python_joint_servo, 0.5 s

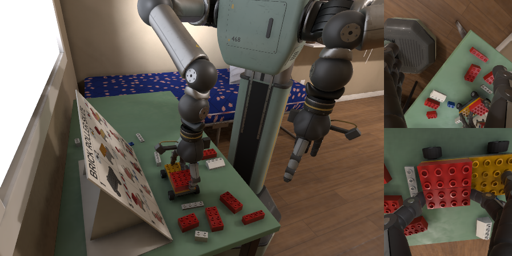R joints 95 -5 -120 76 -64 12 -66, 515 44 60, -1 -4 -100, -53 -85 5, 57, tips 0 -38 144, 23 78 145, 0 36 145, -23 78 145. L joints 118 63 -123 134 -76 4 -23, 377 298 172, 0 0 -100, 100 -1 0, 126, tips 0 76 145, 23 -74 147, 0 -74 147, -23 -74 147. Torso joints 683. Base. Camera 928 355 530, -70 -51 -50, -62 79 5
right.servo_j([1.661, -0.085, -2.088, 1.334, -1.122, 0.213, -1.149])
right.gripper.move(0.057)
right.move_thumb(0.000, -0.038, 0.144)
right.move_index(0.023, 0.078, 0.145)
right.move_middle(0.000, 0.036, 0.145)
right.move_ring(-0.023, 0.078, 0.145)
left.servo_j([2.067, 1.106, -2.147, 2.344, -1.330, 0.071, -0.394])
left.gripper.move(0.126)
left.move_thumb(0.000, 0.076, 0.145)
left.move_index(0.023, -0.074, 0.147)
left.move_middle(0.000, -0.074, 0.147)
left.move_ring(-0.023, -0.074, 0.147)
torso.move(0.683)
base.move(0.000, 0.000, 0.000)

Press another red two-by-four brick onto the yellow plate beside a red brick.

right.servo_j([1.639, -0.092, -2.104, 1.315, -1.113, 0.211, -1.156])
right.gripper.move(0.042)
right.move_thumb(0.000, -0.012, 0.138)
right.move_middle(0.000, -0.004, 0.132)
left.servo_j([2.068, 1.103, -2.146, 2.338, -1.331, 0.077, -0.397])
torso.move(0.681)
